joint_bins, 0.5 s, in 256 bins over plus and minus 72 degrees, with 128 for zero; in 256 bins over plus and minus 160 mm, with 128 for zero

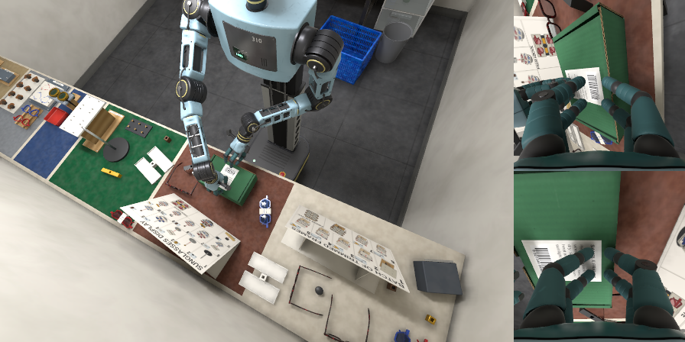R joints 58 -8 -76 34 58 -75 43, 520 7 91, -2 0 -100, 100 0 -2, 13, tips 19 -15 131, 19 14 131, -19 14 131, -19 -15 131. L joints -15 4 -39 109 -23 -58 29, 390 0 105, 61 -19 -77, -75 16 -64, 21, tips 19 11 131, 19 -27 132, -19 -27 131, -19 11 131. Torso joints 859. Base. Camera 651 411 1112, -25 -26 -93, -50 86 -11

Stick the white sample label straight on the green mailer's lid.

128 128 128 128 128 128 128 45 128 128 128 128 128 128 128 128 128 128 128 128 127 128 128 129 127 128 128 48 128 128 128 128 128 128 128 128 128 128 128 128 128 128 128 128
